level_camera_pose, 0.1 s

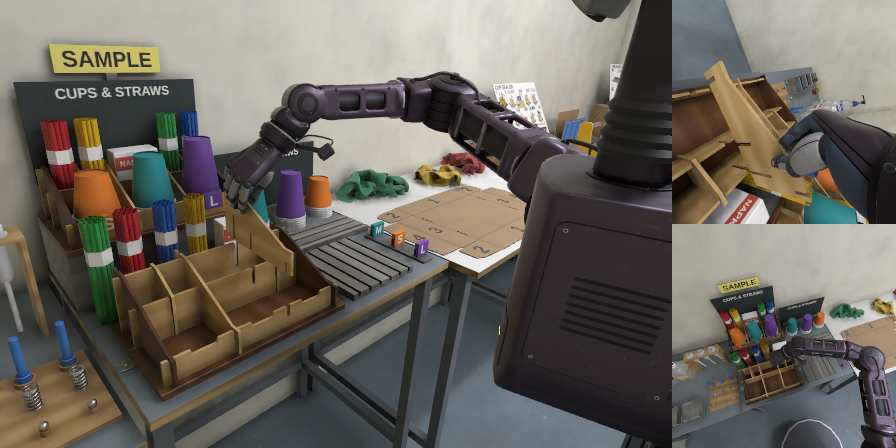R -145 270 704, -30 91 29, -54 9 -84, 1, tips 13 33 104, 17 48 105, 3 45 105, -11 41 102, -23 42 92. Base. Camera 452, 2 39 92, 100 -5 0
R464568426470591529446509416001t500500500i500500500m500500500r500500500l500500500 B500500500

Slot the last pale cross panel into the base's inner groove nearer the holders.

R464571426470591529446509416000t500509497i500494498m500498499r500499499
